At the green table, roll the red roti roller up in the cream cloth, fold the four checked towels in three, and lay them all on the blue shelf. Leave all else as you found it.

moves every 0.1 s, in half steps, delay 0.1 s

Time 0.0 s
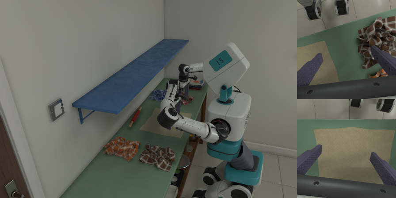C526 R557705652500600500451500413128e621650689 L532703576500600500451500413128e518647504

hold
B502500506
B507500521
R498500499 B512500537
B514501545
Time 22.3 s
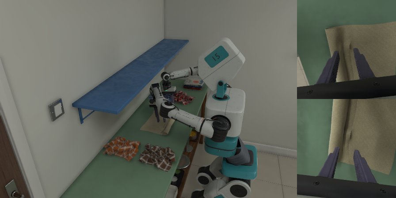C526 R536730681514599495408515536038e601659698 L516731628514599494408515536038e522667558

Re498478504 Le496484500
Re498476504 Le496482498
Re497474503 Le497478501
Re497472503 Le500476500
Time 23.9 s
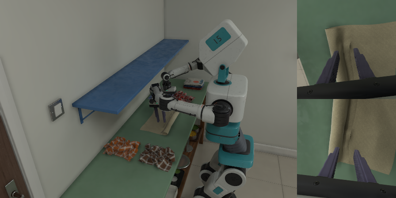C526 R536730681514599494408515536038e598644699 L516730628513599495408514536038e521656559

R504492500503504503540 L500482439502500505500
R504492500503504503532 L503480427502500505500
R508492501502506505500 L501480420502500505500e469474413
R508492501502506505500 L501484416500500504500
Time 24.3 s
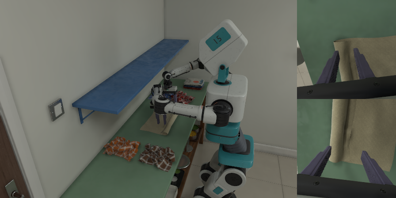C526 R537729681511599496409512539080e601643700 L516726614509600497407509536038e513652544

R507494503502506505500 L503486412500500504500
R507494503502506505500 L503488412501500503500
R508494501502506505500 L501488411501500503500
R510494502502506505500 L501488411500500504500e500484413
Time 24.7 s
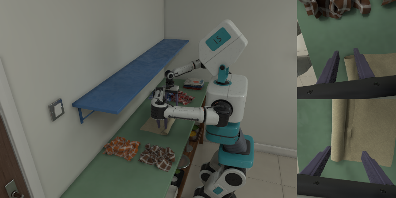C526 R539727682506600497410507544080e605643701 L516724595505600499407505536038e509648524

R510494502502506505500 L503490412e505484415
R509494504502506505500 L503490412499500502500
R509494504504506506500 L501494411499500502500
R510494502503508508500 L501494411499500502500
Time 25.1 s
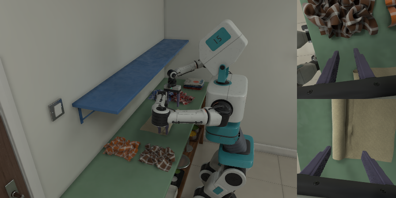C526 R541726682502600499412502548080e610643703 L516721576502600500407502536038e509646504

R510496502501508507500 L501494409499500502500
R509496504502506505500 L501494411
R507496503502506505500 L503496412e541500413
R507496503502506505500 L503498412e548500418
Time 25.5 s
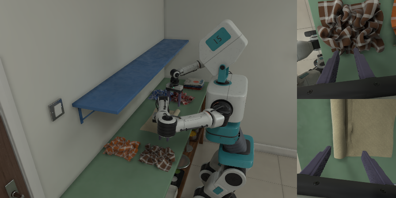C526 R543725683497600501415497552080e615643704 L516720556500600501407500536038e516647483

R510496502502506505500 L503500412
R510496502502506505500 L503500412
R506496502500506504500 L501500420
R506498502500504504500 L501500431499500502500
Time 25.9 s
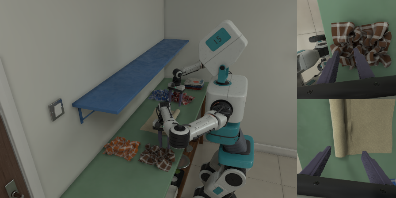C526 R545724683493600503418492556080e620644705 L516720537501600501407500536038e528649465

R504498502501502503500 L501500446
R504498502502502501500 L501500461
L500500480498500499500
L500500494
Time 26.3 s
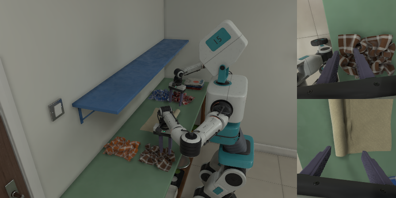C526 R546724684491600504419490558080e622644705 L517720527500600501407499536038e538651455

hold
hold
R501500498499500502500
R497502492497500503500
R493506482494498504500
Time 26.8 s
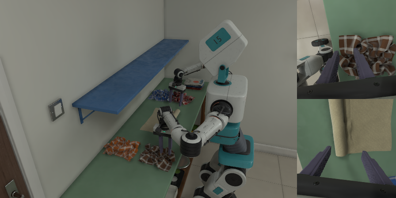C526 R546724684490599503419490558080e623644705 L517720526500600500407500536038e538652454

R488510471491494505500e494500500
R484514456486492507500e492498499
R478516443483490510500
R475516431479488513500
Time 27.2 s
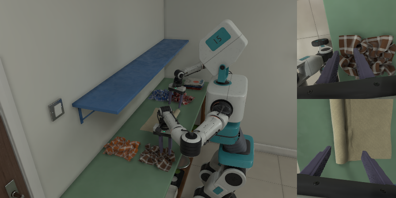C526 R544726677487599496417491556080e622644705 L517720526500600500407500536038e538651455

R473512419474488515500
R472510408471488518500e491512501
R471506399467490521500e492506499
R470500392465492522500
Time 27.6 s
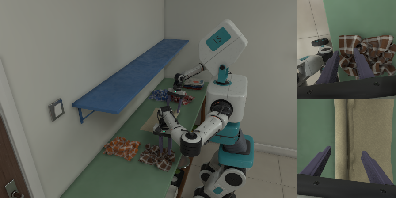C526 R538729660477595477414491550080e620647705 L517720526500600500407500536038e538651455

R469490389462494523500
R469480389459496526500e491520501
R471472390456500527500e493518501
R469464398456504527500e493524501
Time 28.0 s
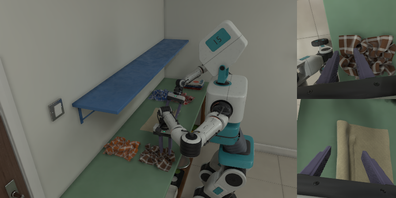C526 R531727636464580452413489548080e617650705 L517720526500600500407500536038e538652454

R469456409456508527500e491530501
R467450423458514528500e494528500
R467448438459522526500e493532497
R464446457459526524500e493534497
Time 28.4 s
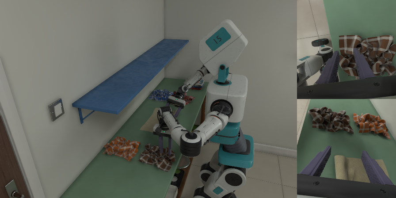C526 R524718616447552433418489557080e614655705 L517720526500600500407500536038e538651455

R467450475463530521500e494534498
R470458494466536518500e493536495
R470470515470542514500e495536496
R474480530475542509500e496536494
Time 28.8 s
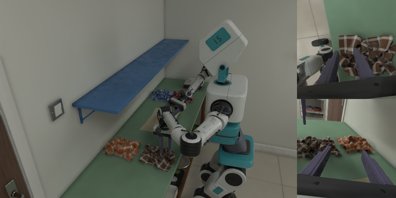C526 R516708611425524438435495576080e613662704 L517720526500600500407500536038e538651454

R481492544480544507500
R490502554483546504500
R498514562487546499500
R507526566493546495500
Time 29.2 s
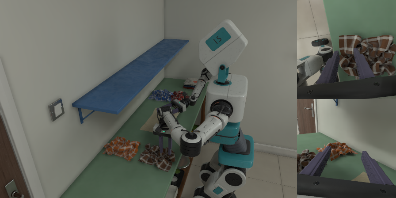C526 R512706620408511463464506593080e612669703 L517720526500600500407500536038e538651454

R515532567497544492500
R524536567498542488500
R531540565501540487500
R536540559504536486500
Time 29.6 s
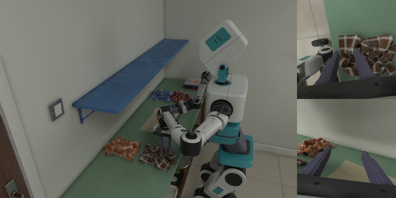C526 R516713634401516495496511599080e612675701 L517720526500600500407500536038e538651454

R538538553504532484500
R539534547504528484500
R537530540505524487500
R536526533505520489500
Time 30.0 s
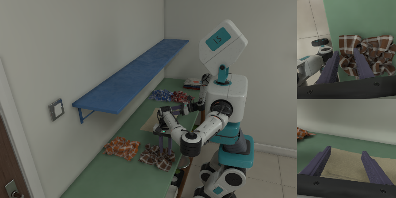C526 R524721646406527519522507597080e613680700 L517720526500600500407500536038e538651454

R530520526505516489500
R525516519504514491500
R516510513502510494500
R509506508
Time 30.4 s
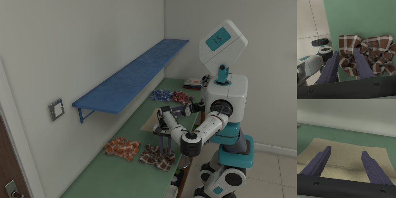C526 R531726652411533532534501594080e613683699 L517720526500600500407500536038e538651454

hold
hold
hold
R500506500503500499500
R500514500
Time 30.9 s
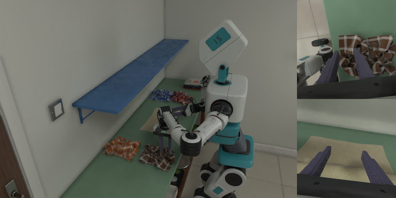C526 R532726653412534534536501593080e614683699 L517720526500600500407500536038e538651454

R501520498
R501524498
R500526500
R500526500
